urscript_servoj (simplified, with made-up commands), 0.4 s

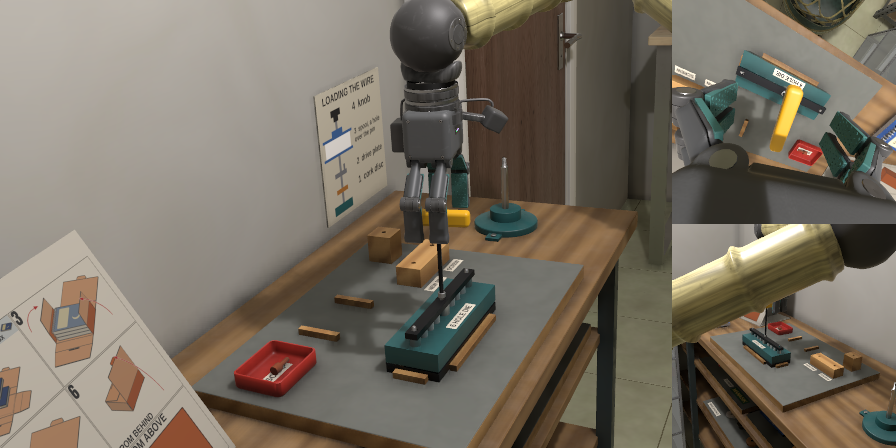R joints 123 34 78 117 -62 -84 -111, 581 -19 185, 0 0 -100, -16 99 0, 109. Torso joints 519. Base. Camera 191 883 568, 48 -80 -36, -87 -48 -10
servoj([2.1483, 0.5909, 1.3548, 2.0347, -1.0905, -1.4718, -1.9354])
rq_move(6)
set_torso([0.519])
set_base([0.000, 0.000, 0.0000])

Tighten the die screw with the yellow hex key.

servoj([2.1496, 0.5903, 1.3547, 2.0346, -1.0887, -1.4706, -1.9369])
rq_move(97)
set_base([0.000, 0.000, -0.0002])
